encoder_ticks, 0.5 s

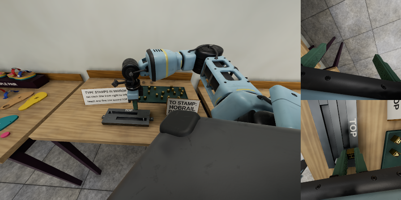R joints 130 62 -106 112 -86 84 6, 467 -325 74, 0 0 -100, 67 -74 0, 17. L joints 149 55 -87 106 -62 112 -122, 419 285 313, 0 0 -100, 0 100 0, 110. Torso joints 404. Base. Head -52 41. Camera 166 -66 457, 46 -59 -66, -79 -61 0
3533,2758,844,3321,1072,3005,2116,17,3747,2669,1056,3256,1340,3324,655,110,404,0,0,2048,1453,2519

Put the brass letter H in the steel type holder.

3520,2738,848,3333,1064,2992,2246,0,3746,2670,1056,3256,1340,3323,655,110,404,0,0,2048,1454,2518
